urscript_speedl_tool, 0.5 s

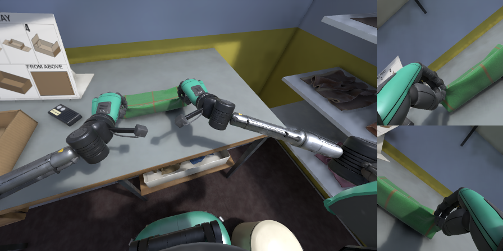R -8 361 402, -27 82 51, -36 -58 73, 0, tips 15 45 122, 21 57 125, 4 55 125, -12 51 122, -28 53 109. L -213 364 336, -10 82 57, 13 57 -81, 0, tips 16 -44 122, 22 -57 125, 4 -54 124, -13 -52 122, -27 -53 109. Base. Head -12 42. Camera 1220, 3 80 60, 100 -4 0

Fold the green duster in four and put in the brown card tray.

speedl(in_tool([0.007, -0.072, 0.007, -0.18, 0.00, 0.02]), a=5) # right
rq_move(255) # right
set_thumb([0.000, 0.000, 0.000]) # right
set_index([0.000, 0.000, 0.000]) # right
set_middle([0.000, 0.000, 0.000]) # right
set_ring([0.000, 0.000, 0.000]) # right
set_little([0.000, 0.000, 0.000]) # right
speedl(in_tool([0.008, 0.072, 0.007, 0.18, 0.01, -0.01]), a=5) # left
rq_move(255) # left
set_thumb([0.000, 0.000, 0.000]) # left
set_index([0.000, 0.000, 0.000]) # left
set_middle([0.000, 0.000, 0.000]) # left
set_ring([0.000, 0.000, 0.000]) # left
set_little([0.000, 0.000, 0.000]) # left
set_base([0.000, 0.000, 0.000])
set_head([0.00, 0.00])
